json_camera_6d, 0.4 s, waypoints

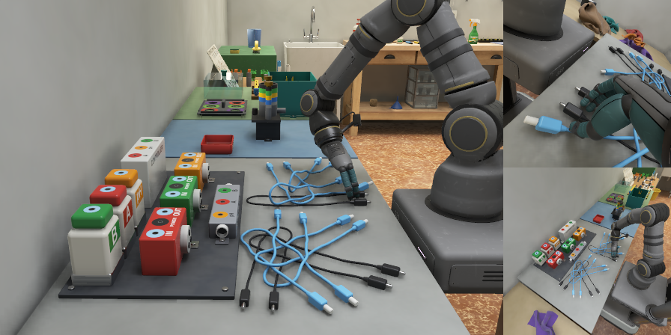R 224 51 1059, 33 89 31, -2 34 -94, 29, tips 14 19 104, 18 60 105, 4 60 105. Base. Camera 415, 0 -94 -33
{"arm": {"position": [0.224, 0.051, 1.059], "rotation": [0.943, -0.305, -0.131, -0.022, 0.336, -0.942], "gripper": 0.029, "thumb": [0.014, 0.019, 0.104], "index": [0.018, 0.060, 0.105], "middle": [0.004, 0.060, 0.105]}, "base": [0.000, 0.000, 0.000]}

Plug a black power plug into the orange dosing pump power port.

{"arm": {"position": [0.224, 0.052, 1.059], "rotation": [0.943, -0.306, -0.130, -0.022, 0.332, -0.943], "gripper": 0.024, "thumb": [0.012, 0.022, 0.104], "index": [0.018, 0.057, 0.105], "middle": [0.004, 0.056, 0.105]}, "base": [0.000, 0.000, 0.000]}
